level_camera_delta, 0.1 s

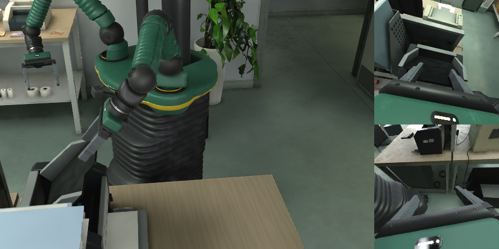R -617 868 1675, 28 67 -69, -92 -3 -40, 110. L -278 703 985, -64 77 -7, -11 -1 99, 81. Base. Camera 1086, 0 54 84, 100 -1 0

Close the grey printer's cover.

R501500501500500500500 L496502500500500500500 B500500500
